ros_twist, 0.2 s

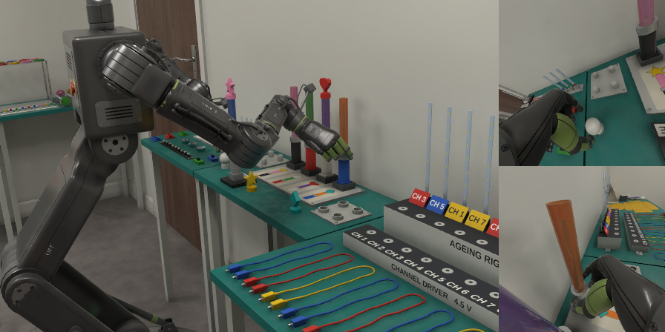R 627 -128 861, 66 9 -75, 13 -99 0, 24, tips 15 20 124, 16 74 125, 7 43 74, -10 40 66, -22 39 60. L 405 260 825, 0 0 -100, -84 -54 0, 33, tips 15 -14 124, 15 -80 125, 6 -43 74, -10 -40 66, -22 -39 59. Base. Camera -184 -1518 1352, 34 89 -31, 93 -37 -6

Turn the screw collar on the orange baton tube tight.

right_twist: {linear: {x: 0.008, y: -0.003, z: -0.001}, angular: {x: -0.01, y: 0.01, z: 0.87}}
right_gripper: {position: 0.024}
right_thumb: {thumb_x: 0.000, thumb_y: 0.000, thumb_z: 0.000}
right_index: {index_x: 0.000, index_y: 0.000, index_z: 0.000}
right_middle: {middle_x: 0.000, middle_y: 0.000, middle_z: 0.000}
right_ring: {ring_x: 0.000, ring_y: 0.000, ring_z: 0.000}
right_little: {little_x: 0.000, little_y: 0.000, little_z: 0.000}
left_twist: {linear: {x: 0.001, y: 0.003, z: -0.001}, angular: {x: 0.00, y: 0.00, z: 0.00}}
left_gripper: {position: 0.033}
left_thumb: {thumb_x: 0.000, thumb_y: 0.000, thumb_z: 0.000}
left_index: {index_x: 0.000, index_y: 0.000, index_z: 0.000}
left_middle: {middle_x: 0.000, middle_y: 0.000, middle_z: 0.000}
left_ring: {ring_x: 0.000, ring_y: 0.000, ring_z: 0.000}
left_little: {little_x: 0.000, little_y: 0.000, little_z: 0.000}
cmd_vel: {linear: {x: 0.000, y: 0.000}, angular: {z: 0.00}}
